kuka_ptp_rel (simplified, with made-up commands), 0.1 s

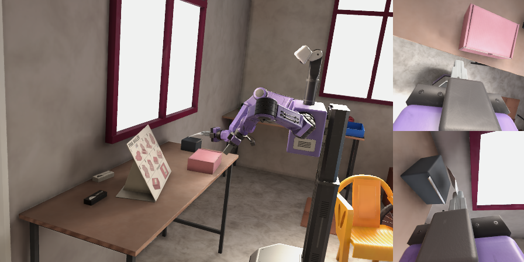R joints 107 20 22 90 -145 -82 81, 695 -298 133, 93 -35 -14, 14 -2 99, 0. L joints 125 51 46 137 -103 -62 114, 451 143 160, 50 -14 -85, 1 -99 17, 0. Torso joints 727. Base. Camera 128 2058 731, 25 -94 -23, -96 -27 9

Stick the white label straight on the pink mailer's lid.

R: PTP_REL {A1 1.37, A2 0.38, A3 0.01, A4 1.61, A5 0.51, A6 -0.48, A7 -0.26}
R: GRIP(0.0)
L: PTP_REL {A1 -0.03, A2 -0.05, A3 0.01, A4 -0.05, A5 0.02, A6 0.02, A7 -0.01}
